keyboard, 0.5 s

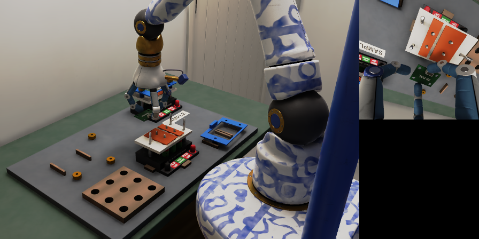R -72 512 958, 0 100 1, -70 0 -71, 41, tips 0 -27 131, 26 11 133, -27 13 133. Base. Camera 630, 1 48 88, 100 -2 0

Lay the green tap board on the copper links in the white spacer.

> d49 f2 s35 q6 x15
